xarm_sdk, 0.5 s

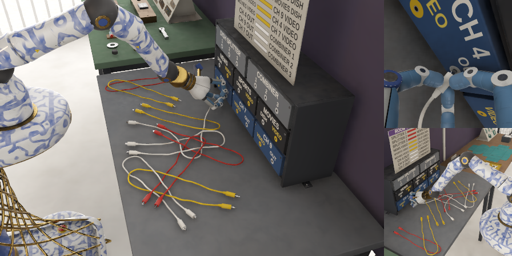R 772 40 862, 82 -2 -57, 28 -86 42, 10, tips 0 -15 132, 10 5 129, -12 7 132. Base. Camera 318 -1067 1628, 23 76 -60, 96 -29 -1
arm.set_servo_cartesian([772.1, 39.9, 862.1, 143.5, -44.5, 45.2])
arm.set_gripper_position(61)
arm.move_thumb(0.0, -14.9, 131.8)
arm.move_index(9.8, 4.9, 129.3)
arm.move_middle(-11.9, 6.5, 131.7)
base.move(0.0, 0.0, 0.0)

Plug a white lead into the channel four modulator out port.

arm.set_servo_cartesian([772.9, 43.6, 869.1, 128.7, -52.8, 57.0])
arm.set_gripper_position(0)
arm.move_thumb(0.0, -7.7, 126.8)
arm.move_index(7.4, 3.7, 129.0)
arm.move_middle(-4.8, -1.5, 125.6)
base.move(0.1, 0.0, 0.0)
